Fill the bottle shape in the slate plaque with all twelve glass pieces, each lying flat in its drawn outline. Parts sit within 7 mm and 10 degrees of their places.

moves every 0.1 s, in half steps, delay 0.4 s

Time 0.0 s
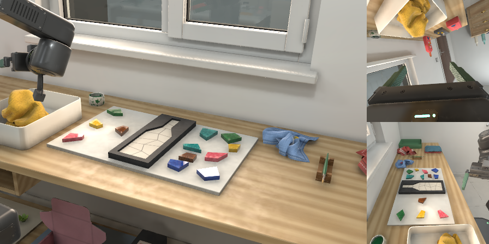C524 R390578527443529577418484445110e374489445

hold
B500496500
B499487500
B497474500
B495461499
B494451499
B494443499
B494438500
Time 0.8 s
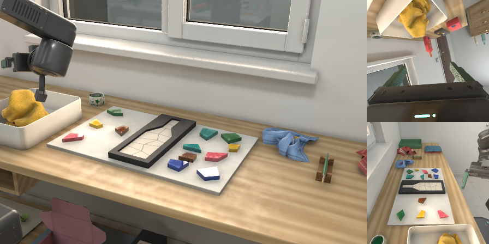C524 R392579526443529577418484445110e376489444

B494436499
B493436499
B493439499
B494445500
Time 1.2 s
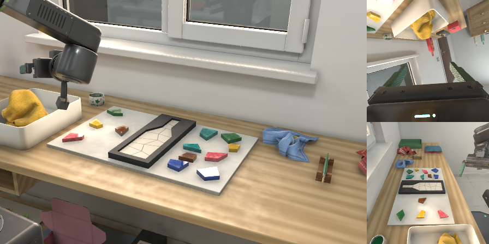C524 R411578513443529577418484446110e392489433

B495455500
B496465500
B498477499
B499490499
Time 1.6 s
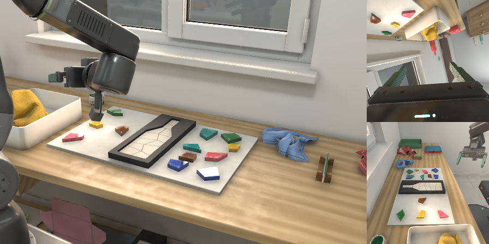C524 R434578498443529577418484446110e415489418

hold
R496500501
hold
hold
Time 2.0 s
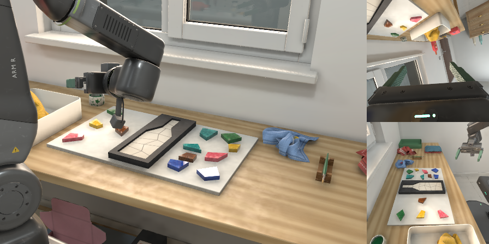C524 R445578490443529577418484446110e428489409

hold
hold
R510500504497498491460
R525500509494494483460
